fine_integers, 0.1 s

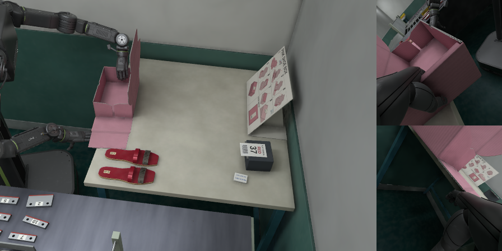R 341 -220 732, 21 3 -98, 96 21 21, 81, tips 13 -32 89, 18 110 89, 4 111 91, -10 111 88, -26 105 70. L 575 142 837, 3 8 -100, 27 96 8, 3, tips 14 -36 104, 17 -51 104, 3 -52 104, -11 -52 102, -23 -51 91. Base. Camera 477 -1431 2045, 22 67 -71, 97 -25 6
34084,-21995,73179,18759,23235,2265,8060,1311,-3165,8880,1779,10962,8935,386,11112,9102,-1037,11095,8763,-2572,10491,7018,57489,14169,83671,4349,30926,1287,320,1402,-3576,10371,1744,-5105,10413,308,-5207,10370,-1071,-5169,10173,-2303,-5134,9129,0,0,0

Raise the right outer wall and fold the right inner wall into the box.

34603,-22193,75514,18977,23665,2871,8027,1314,-3175,8866,1823,11008,8990,307,11050,9085,-1032,11097,8758,-2594,10556,6905,57460,14172,82920,4306,30959,1335,0,1971,-7481,7574,1662,-3018,9436,349,-4542,10066,-996,-4661,10009,-2335,-5052,9173,2,0,3
